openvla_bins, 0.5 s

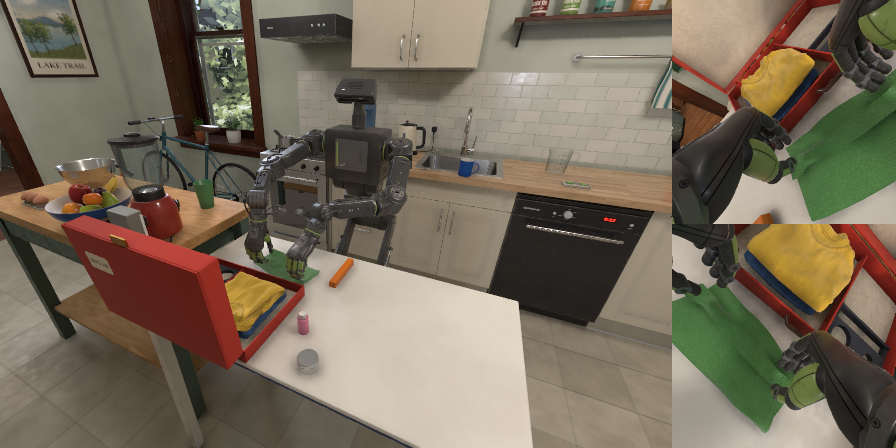R -260 119 1146, 20 64 74, -34 76 -56, 27, tips 15 26 124, 21 67 126, 4 68 126, -12 68 122, -28 70 109. L -130 164 1045, 0 89 46, 69 -33 65, 20, tips 15 -29 124, 21 -64 125, 4 -65 126, -13 -65 122, -27 -67 110. Base. Camera 1469, 1 -89 -45

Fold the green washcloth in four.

126 114 115 128 128 128 72 128 128 128 128 128 128 128 128 128 128 128 128 128 128 128 128 110 120 128 128 128 53 128 128 128 128 128 128 128 128 128 128 128 128 128 128 128 128 128 128
